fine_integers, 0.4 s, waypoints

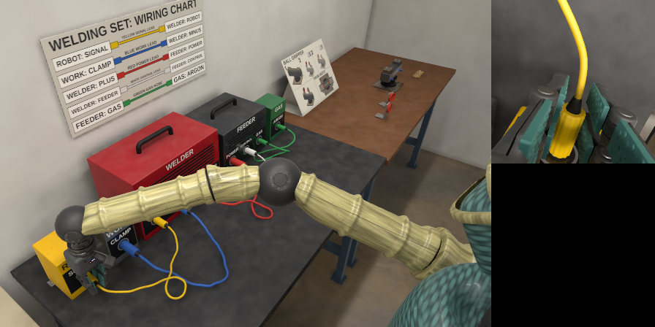R 865 310 67, 7 1 -100, -6 100 1, 21. Base. Camera 147 524 932, 52 -61 -60, -76 -64 0
86460,30966,6657,-974,30656,130,2096,0,0,0

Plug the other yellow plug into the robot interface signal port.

86864,30935,6594,-938,30580,44,0,7,1,3
